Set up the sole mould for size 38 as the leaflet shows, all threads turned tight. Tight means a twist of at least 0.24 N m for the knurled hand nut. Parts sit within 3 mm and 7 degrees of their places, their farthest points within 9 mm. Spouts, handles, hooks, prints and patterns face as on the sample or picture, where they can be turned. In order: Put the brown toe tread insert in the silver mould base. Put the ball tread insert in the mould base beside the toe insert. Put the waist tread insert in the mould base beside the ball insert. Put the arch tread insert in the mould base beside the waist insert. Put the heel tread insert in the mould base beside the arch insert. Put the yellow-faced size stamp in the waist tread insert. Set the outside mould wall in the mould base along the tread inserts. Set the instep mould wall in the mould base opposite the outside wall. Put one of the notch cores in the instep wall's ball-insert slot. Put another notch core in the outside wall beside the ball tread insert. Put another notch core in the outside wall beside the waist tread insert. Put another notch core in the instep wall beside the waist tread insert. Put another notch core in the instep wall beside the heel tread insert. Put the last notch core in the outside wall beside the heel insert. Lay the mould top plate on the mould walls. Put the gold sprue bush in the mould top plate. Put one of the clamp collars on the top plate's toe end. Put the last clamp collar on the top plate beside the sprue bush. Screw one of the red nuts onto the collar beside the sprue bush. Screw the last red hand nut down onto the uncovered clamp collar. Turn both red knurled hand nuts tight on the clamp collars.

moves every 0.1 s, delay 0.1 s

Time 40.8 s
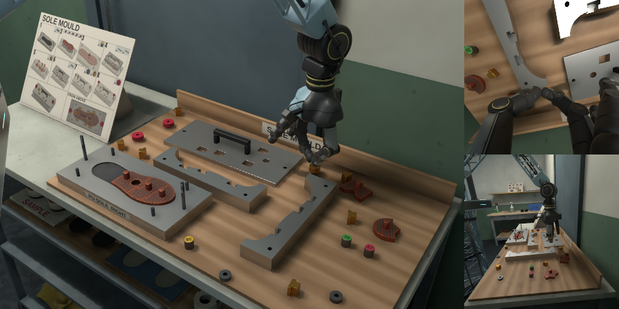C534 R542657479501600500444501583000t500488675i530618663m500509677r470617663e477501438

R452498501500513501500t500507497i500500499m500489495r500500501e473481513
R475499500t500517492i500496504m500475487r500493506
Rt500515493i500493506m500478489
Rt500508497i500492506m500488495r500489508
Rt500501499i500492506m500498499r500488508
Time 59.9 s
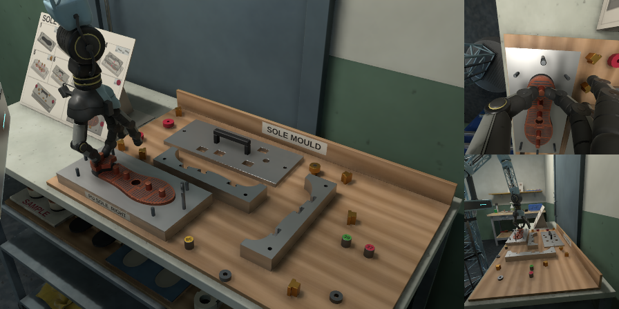C534 R419662491500600500558500581007t500483675i530595676m500514677r470594676e398481468

hold
R500499500
R500499499501500499500
R500500499502499498500
R499501498502499497500
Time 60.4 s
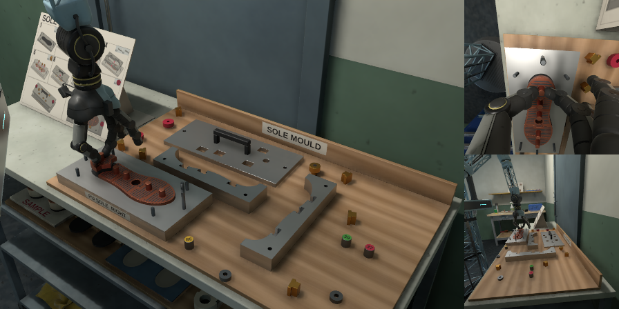C534 R419662491501600501558499581007t500483675i530595676m500514677r470594676e399481468

R500501499
R500502500501500499500
R501505500
R500507499
R499506500
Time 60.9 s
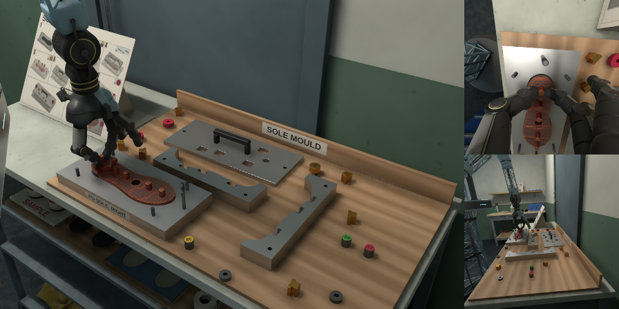C534 R419664491503600503558496582007t500483675i530595676m500514677r470594676e401482469

R500505500
R501503499
R500502499
hold
hold
